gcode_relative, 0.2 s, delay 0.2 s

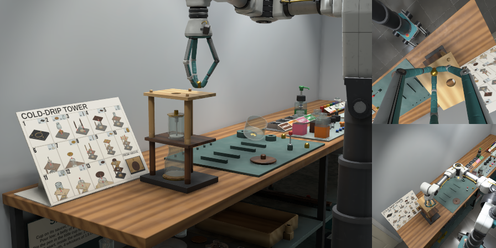R 495 47 336, 0 0 -100, 98 21 0, 13, tips 0 -12 199, 11 7 199, -13 8 199. Base. Camera -185 1524 518, 43 -88 -19, -90 -44 0

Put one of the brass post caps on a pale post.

G91 G1 X1.5 Y7.4 Z0.6 A-0.1 B0.0 C0.7 S0.0
M100 (middle) 1.1 0.1 -0.5
